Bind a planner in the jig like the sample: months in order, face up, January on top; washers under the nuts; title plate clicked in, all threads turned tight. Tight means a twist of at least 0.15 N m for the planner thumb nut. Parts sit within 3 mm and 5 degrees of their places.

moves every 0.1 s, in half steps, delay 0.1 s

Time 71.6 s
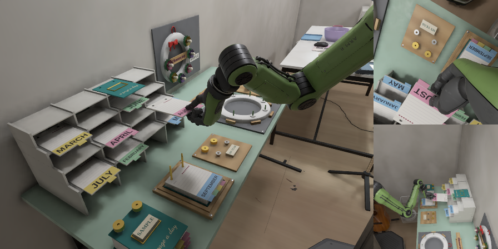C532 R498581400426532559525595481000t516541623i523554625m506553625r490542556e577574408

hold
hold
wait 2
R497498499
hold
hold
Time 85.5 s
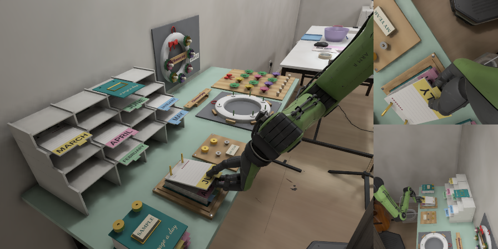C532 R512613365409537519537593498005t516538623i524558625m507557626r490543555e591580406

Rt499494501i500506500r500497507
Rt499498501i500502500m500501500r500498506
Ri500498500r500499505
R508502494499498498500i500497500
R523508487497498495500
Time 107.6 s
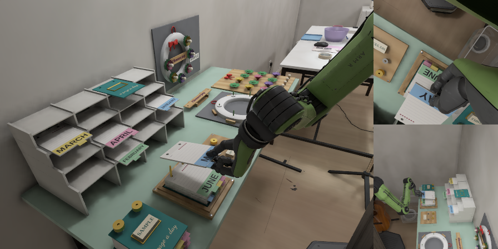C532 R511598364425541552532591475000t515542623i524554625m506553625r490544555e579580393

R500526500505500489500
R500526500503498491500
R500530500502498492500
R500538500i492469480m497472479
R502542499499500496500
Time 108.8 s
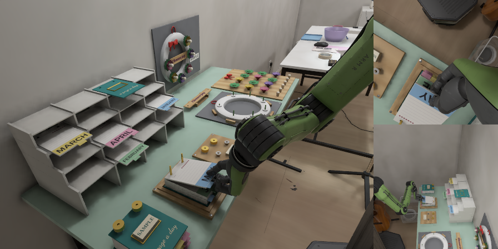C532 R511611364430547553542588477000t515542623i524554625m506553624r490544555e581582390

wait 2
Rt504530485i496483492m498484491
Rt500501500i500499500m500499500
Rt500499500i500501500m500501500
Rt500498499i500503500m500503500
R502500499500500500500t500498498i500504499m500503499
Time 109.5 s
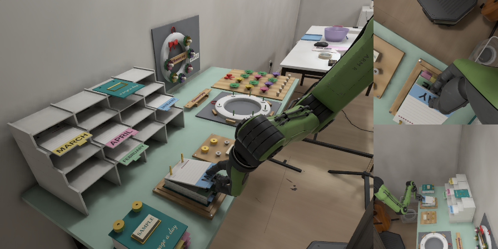C532 R511611364430548553542588477003t515538623i524556626m507556625r490544555e581582390

Rt500492499i500508499m500508499r500499502
Rt500492501i500507500m499508500r500497506
Rt500494502m499506501r500497506
R508502494499500498500t500498501i500500501r500498507
R522506486497500495500m500504501r500499505
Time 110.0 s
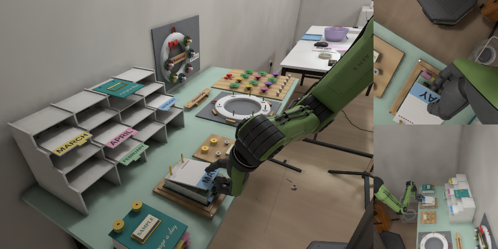C532 R512611364430548553543587477016t515531624i524564625m506561624r490540562e582582390

R534508479496498493500t500501500m500505502
R542506477494498494500r500500502
R534480482494494502500m500499500
R514440496494486513500m500497499
R473428506501484519500
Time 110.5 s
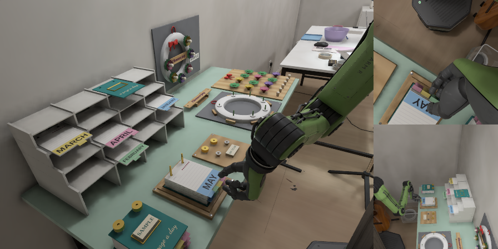C532 R520606359427550546543587475016t515531624i524562626m506564625r490540566e586584390

R421450514507492517500
R386470516511500512500
R375476521511504509500
R377476529510506508500
R383476537509508506500
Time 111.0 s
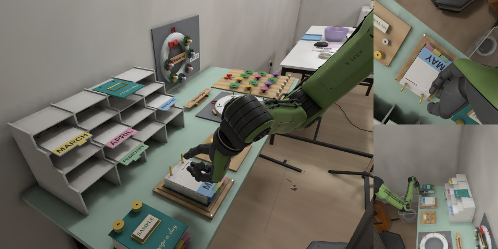C532 R491596364421537549533593483016t515531624i524562626m506562625r490540566e568576389

R387484547508508504500
R389498557508508504500
R397510562505506504500
R408518561
R423516554501500502500
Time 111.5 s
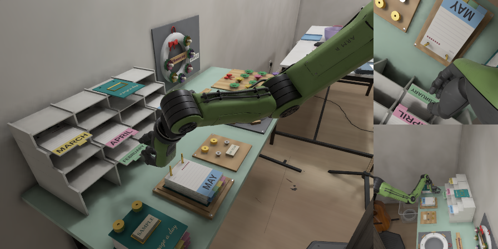C532 R462596380424531556529595487016t515531624i524562626m506562625r490540566e553564385

R436508545
R447504536
R458502528
R473500518
R490500507
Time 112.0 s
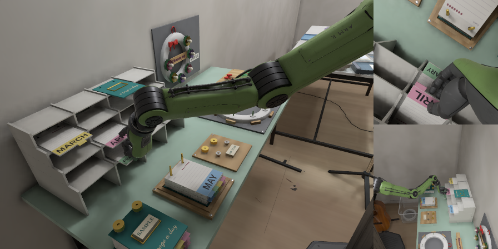C532 R449597390423531556529595487016t515531624i524562626m506562625r490540566e545556382

hold
hold
hold
Rt500504500i500493499m500496500
R500500500
Rt500504500m500496500
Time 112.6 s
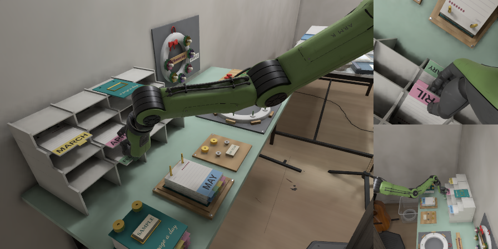C532 R449597390423531556529595487009t515534624i524557625m506560625r490540566e545556382

Rt500504500i500495500m500495500
Rt500504500
Rt500504500i500496500m500495500
Rt500499500i499501500m500495500
Rt501511497i498494498m500496498
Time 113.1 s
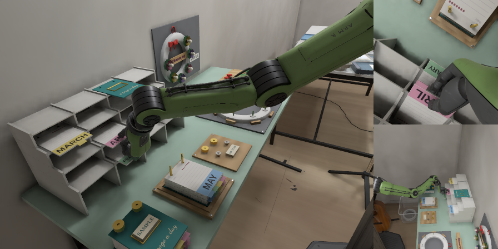C532 R449597390423531556529595487002t515537625i525554626m506554625r490540566e545556382

Rt504534483i495482492m499486491r500500498
Rt509551463i493472484m498478483r500500497
R507486496502500499500t510553456i492469480m498474480
R517464489504500499500t510552457m499473480r500500497
R543460474t510550459i491468480r500500497
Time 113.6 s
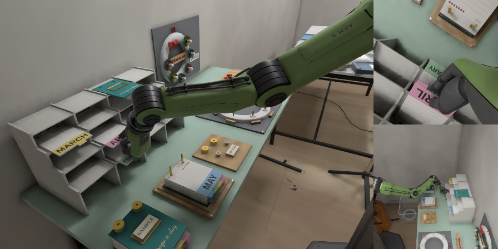C532 R450595389423531556529595488000t516541623i524553626m506553624r490540563e546557383

R577476456504500502500
R599484443499500503500r500501497
R610480438497500502500
R614486441494500502500
R617508448490500499500r500501497
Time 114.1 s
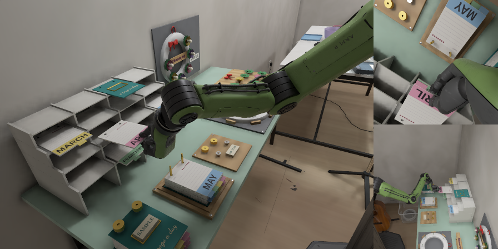C532 R476587373422530555527595487000t516541623i524553625m506553624r490541559e559568389

R621524458487500499500
R624528466487500499500
R616522476486500497500
R595516484489502498500
R562510492492502498500
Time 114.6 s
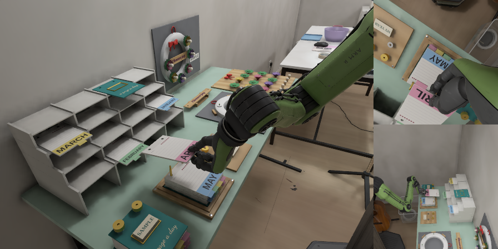C532 R507593365422537551528593476000t516541623i524553625m506553624r490542556e577579394

R527506497
hold
hold
hold
R503520498500506493500
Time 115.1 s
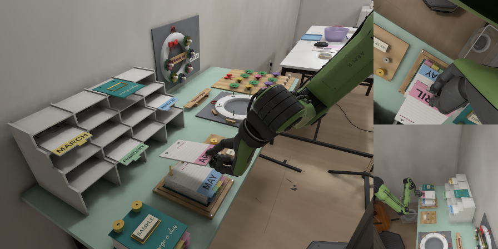C532 R511594364423538551529592474000t516541623i524553625m506553624r490542556e579579395

R504540495502508484500
R501538494503504486500
R499526498503502491500
R500522500503500491500t508550459r500501500
R500522500503498491500
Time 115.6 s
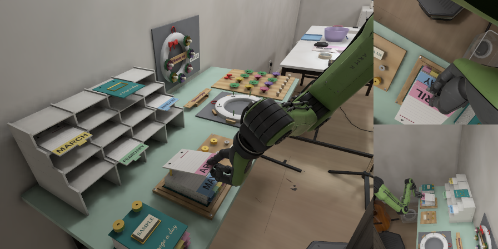C532 R511603364430545555538589475000t516541623i524553625m506553624r490542556e579581390

R500532500503498493500
R502540499499500496500
R503528498
hold
hold
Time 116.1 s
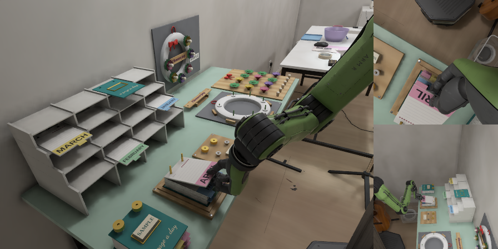C532 R511610364431548555541588476000t515541623i524553625m506553624r490543556e581582389

hold
Rt503530485i495483492m499485492
Rt499500500i500499500m500499500
Rt500499500i499502500m500501500
Rt500498500i498503500m500502500
Rt500498499i499504499m500504499
